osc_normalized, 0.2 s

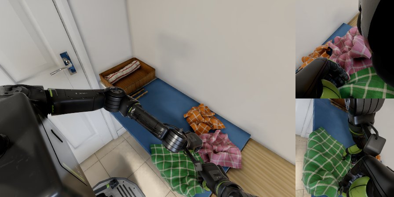R 387 -266 71, 0 1 -100, 56 83 1, 0, tips 14 39 125, 19 52 126, 3 54 127, -13 47 122, -28 49 110. L 478 -162 15, 2 0 -100, -98 17 -2, 33, tips 15 -22 124, 21 -71 125, 4 -68 125, -13 -69 121, -27 -72 109. Base. Camera 162 -265 669, 44 54 -72, 75 -66 -4

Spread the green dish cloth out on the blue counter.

[0.000, 0.000, 0.000, 0.000, 0.000, 0.000, 0.99, 0.000, 0.000, 0.000, 0.000, 0.000, 0.000, 0.000, 0.000, 0.000, 0.000, 0.000, 0.000, 0.000, 0.000, 0.000, 0.002, -0.001, -0.001, 0.000, 0.000, 0.000, 0.46, 0.000, -0.007, 0.000, 0.000, 0.008, 0.000, 0.000, 0.017, 0.000, 0.000, 0.018, 0.000, 0.000, 0.015, 0.000, 0.000, 0.000, 0.000]
